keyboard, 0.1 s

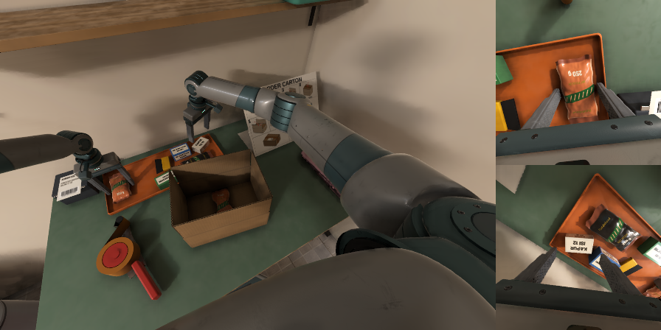R -225 574 636, -21 97 13, -50 0 -86, 97. L -540 663 398, 0 100 -1, -86 0 -50, 83. Base. Head -22 52. Camera 1483, 0 79 61, 100 0 0

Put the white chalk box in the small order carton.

-
